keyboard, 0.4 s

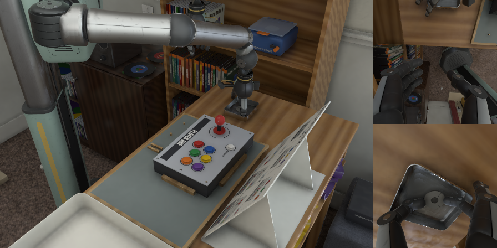R 199 812 1183, 0 99 11, -1 -11 99, 32, tips 0 -27 129, 23 82 143, 0 23 131, -23 91 139. L 31 614 1321, 1 100 0, -60 0 -80, 50, tips 0 34 145, 23 -33 147, 0 -33 147, -23 -33 146. Base. Camera 819, -1 60 80, 100 2 0

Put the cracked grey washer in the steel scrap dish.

R> r3 z13 thumb 0 -7 0 index 0 6 -3 middle 0 6 0 ring 0 3 -3
